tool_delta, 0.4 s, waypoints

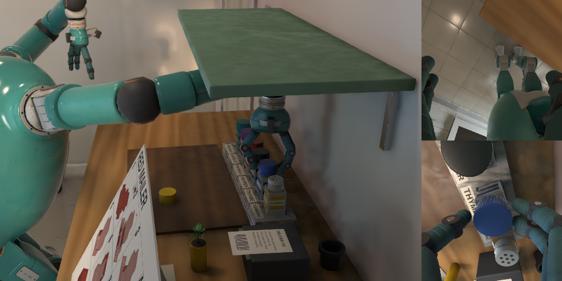R 136 494 1001, 0 100 1, 99 1 -12, 47, tips 0 -33 145, 12 31 147, -12 31 147. L -445 422 1593, 0 100 1, 61 1 -80, 126, tips 0 75 145, 12 -74 147, -12 -74 147. Base. Camera 617, 0 40 92, 100 0 0

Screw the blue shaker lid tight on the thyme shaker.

R500500500500500498495t500503501i500496500m500495500 L500500500499500500500 B499500500
